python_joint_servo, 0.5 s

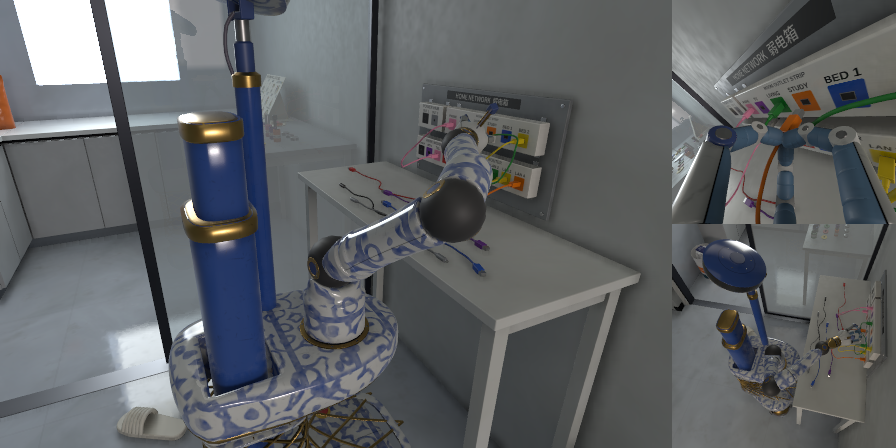R joints -100 -57 -62 125 67 -14 38, 539 147 224, 75 66 -9, 25 -40 -88, 1, tips 0 -9 133, 5 3 131, -7 6 134. Torso joints 261. Base. Camera -255 -726 443, 37 84 -39, 91 -41 -1
arm.servo_j([-1.750, -1.003, -1.077, 2.186, 1.161, -0.250, 0.665])
arm.gripper.move(0.001)
arm.move_thumb(0.000, -0.009, 0.133)
arm.move_index(0.005, 0.003, 0.131)
arm.move_middle(-0.007, 0.006, 0.134)
torso.move(0.261)
base.move(0.000, 0.000, 0.000)

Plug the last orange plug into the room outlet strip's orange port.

arm.servo_j([-1.787, -0.968, -1.145, 2.122, 1.186, -0.184, 0.641])
arm.gripper.move(0.000)
arm.move_thumb(0.000, -0.003, 0.129)
arm.move_index(0.000, 0.001, 0.127)
arm.move_middle(0.002, -0.001, 0.127)
